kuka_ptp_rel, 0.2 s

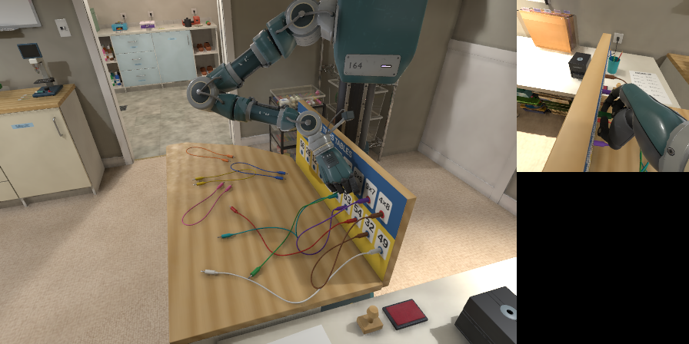R joints 27 56 -89 138 -5 -46 90, 247 13 175, -17 47 -87, 94 35 0, 0, tips 13 36 106, 19 57 108, 6 45 63, -10 43 56, -22 42 51. Torso joints 858. Base. Camera 963 -49 689, -80 -24 -55, -26 96 -4

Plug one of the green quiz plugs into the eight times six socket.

PTP_REL {A1 0.04, A2 0.00, A3 0.00, A4 -0.01, A5 0.05, A6 0.01, A7 -0.01}
GRIP(2.0)
SET_thumb({thumb_x -0.1, thumb_y -1.8, thumb_z 0.1})
SET_index({index_x -0.3, index_y 3.6, index_z 0.5})
